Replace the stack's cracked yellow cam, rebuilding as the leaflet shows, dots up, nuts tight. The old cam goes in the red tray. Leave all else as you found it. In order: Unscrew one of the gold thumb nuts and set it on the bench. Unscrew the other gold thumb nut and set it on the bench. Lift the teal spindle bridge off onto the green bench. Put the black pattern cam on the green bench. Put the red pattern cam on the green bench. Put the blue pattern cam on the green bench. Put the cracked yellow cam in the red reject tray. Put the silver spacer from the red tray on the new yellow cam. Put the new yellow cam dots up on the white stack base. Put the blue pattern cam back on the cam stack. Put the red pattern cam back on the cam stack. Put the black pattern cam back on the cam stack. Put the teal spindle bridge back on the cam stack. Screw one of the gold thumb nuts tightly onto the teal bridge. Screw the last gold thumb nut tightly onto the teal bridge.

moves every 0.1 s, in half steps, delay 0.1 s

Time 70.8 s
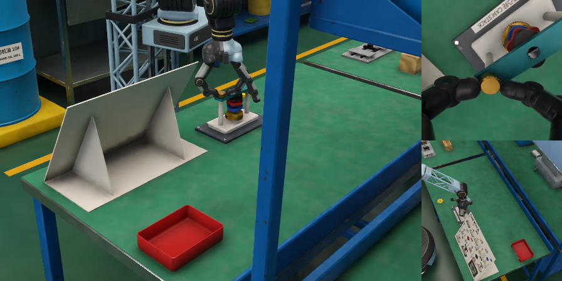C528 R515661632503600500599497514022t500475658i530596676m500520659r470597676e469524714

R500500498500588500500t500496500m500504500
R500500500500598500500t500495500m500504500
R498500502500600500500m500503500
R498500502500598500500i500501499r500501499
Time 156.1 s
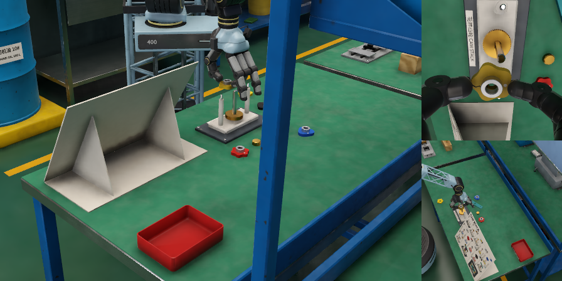C528 R519655642502600499570498429041t500465659i530596676m500529660r470594676e460517716

R559500524500490500500 B500500473
R557500522500490500500 B500500473
R557500524500488500500 B500500473
R557500524500488500500e516506491 B500500473
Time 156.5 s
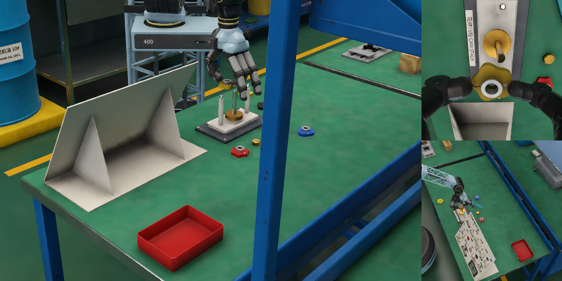C528 R518655642502600499570498428041t500465659i530596676m500529660r470594676e459517715

R557500524500490498500 B500500473
R555500522500490498500 B500500473
R557500524500490500500 B500500474
R559500524500488500500 B500500474
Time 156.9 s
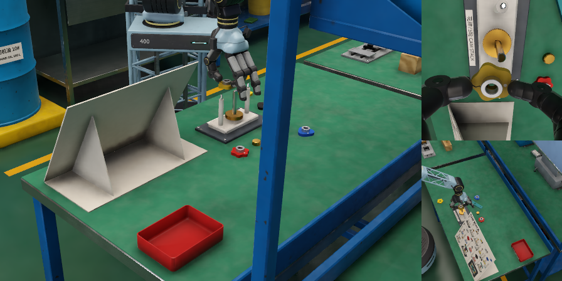C528 R518655642502600499570498429041t500465659i530596676m500529660r470594676e456518714

R557498524502488500500 B500500474
R553498524502490500500 B500500474
R555500524500490500500 B500500474
R557500524500490498500 B500500475
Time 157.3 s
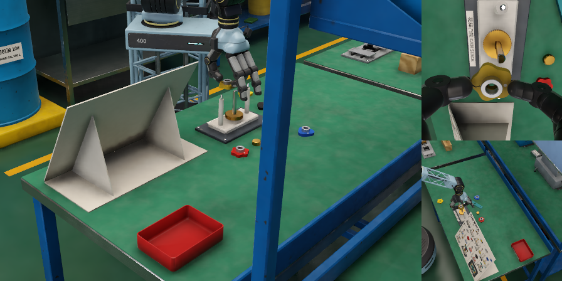C528 R519655642502600499570499429041t500465659i530596676m500529660r470594676e455519713

R555500522500490498500 B500500475
R553500522500490500500 B500499475
R553500522500490500500 B500499475
R553498522500490500500 B500499476
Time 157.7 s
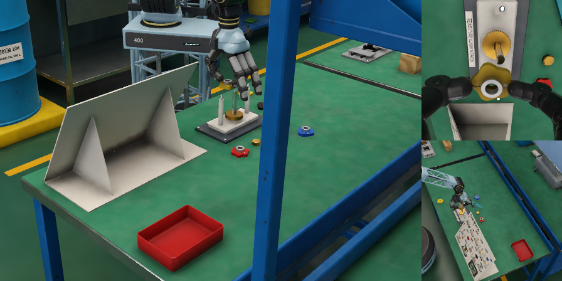C528 R519655642502600499570498429041t500465659i530596676m500529660r470594676e454519712

R551500522500490500500 B500499476
R553500522500490500500 B500499476
R551500520500490500500 B500499476
R551498520500490498500 B500499477
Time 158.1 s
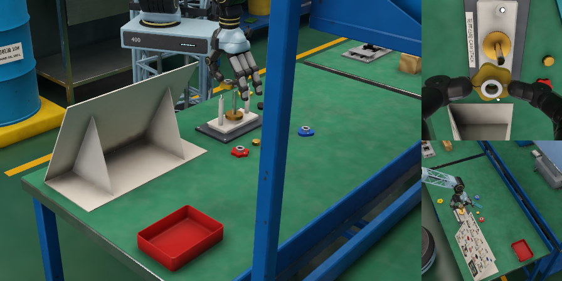C528 R519656642502600499570498429041t500465659i530596676m500529660r470594676e453520712

R551498520500490498500e514504491 B499499477
R551498522500492500500e516504491 B499499478
R547500520500492500500 B500499478
R547500520500490500500 B500499478
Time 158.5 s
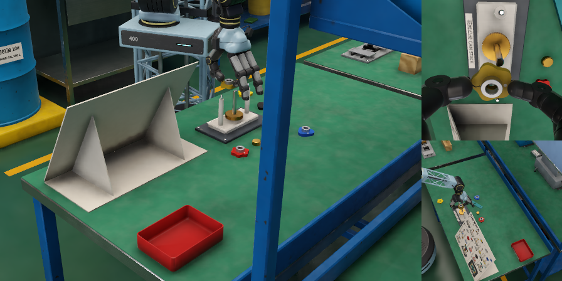C528 R520655643502600499570498429041t500465659i530596676m500529660r470594676e451521711

R547500518500490500500 B500499479
R549498522500492500500 B500499479
R545500520500492500500 B500499479
R543500518500492500500 B500499480
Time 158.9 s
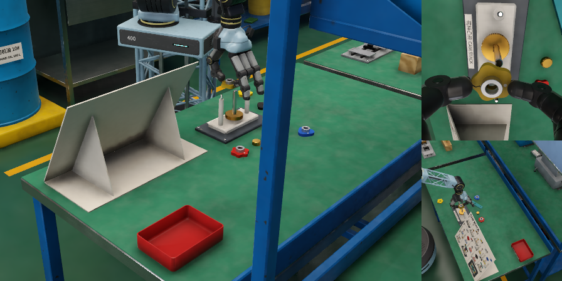C528 R520655643502600499571498429041t500465659i530596676m500529660r470594676e450521710

R543500518500492498500 B500499480
R543500518500492498500 B500499481
R541500518500492500500 B500499481
R541498518500492500500 B500499482
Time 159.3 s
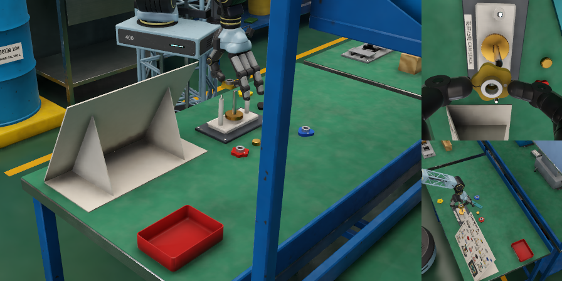C528 R521655643502600499571498429041t500465659i530596676m500529660r470594676e449522709

R541500516500492500500 B500499482
R539500514500492500500 B500499482
R539498516500492500500 B499499483
R539498516500494500500 B499499484
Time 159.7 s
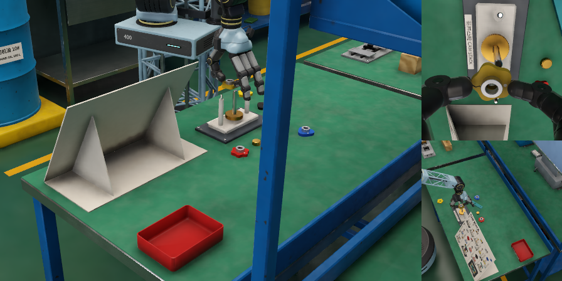C528 R521656643502600499571498430041t500465659i530596676m500529660r470594676e449523709

R539498516500494500500 B500499483
R533500513500494498500 B500499483
R531500513500494498500 B500499485
R537498516500492500500 B500499486
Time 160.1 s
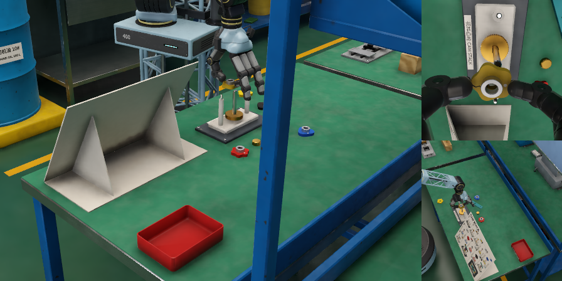C528 R521656643502600499571498430041t500465659i530596676m500529660r470594676e448523709

R537498516500492500500 B500499486
R531502513500494500500e510506492 B500499487
R529500513500494500500 B500499487
R528500511 B499499488
